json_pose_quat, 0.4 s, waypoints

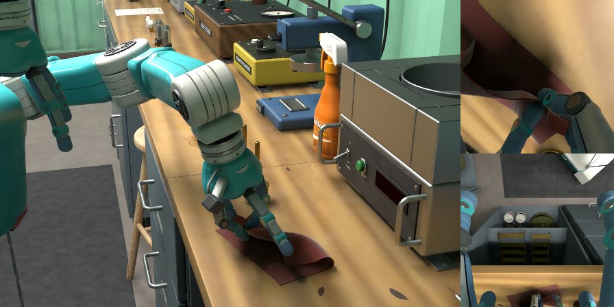R 455 -65 1086, 0 0 -100, 0 100 0, 126, tips 0 -73 123, 72 0 123, 0 72 123, -72 0 123. L 652 141 910, 16 23 -96, -45 -85 -28, 0, tips 0 10 125, 97 0 107, 0 -1 118, -48 0 123. Camera 1034 -528 1345, -48 79 -38, 85 52 -1
{"right": {"position": [0.455, -0.065, 1.086], "rotation": [0.000, 0.000, -1.000, -0.001], "gripper": 0.126, "thumb": [0.000, -0.073, 0.123], "index": [0.072, 0.000, 0.123], "middle": [0.000, 0.072, 0.123], "ring": [-0.072, 0.000, 0.123]}, "left": {"position": [0.652, 0.141, 0.910], "rotation": [0.134, -0.960, 0.240, -0.052], "gripper": 0.000, "thumb": [0.000, 0.010, 0.125], "index": [0.097, 0.000, 0.107], "middle": [0.000, -0.001, 0.118], "ring": [-0.048, 0.000, 0.123]}}

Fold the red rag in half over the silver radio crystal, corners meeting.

{"left": {"position": [0.642, 0.159, 0.930], "rotation": [0.089, -0.967, 0.218, -0.099], "thumb": [0.000, 0.004, 0.122], "index": [0.098, 0.000, 0.106], "middle": [0.000, 0.002, 0.116]}}
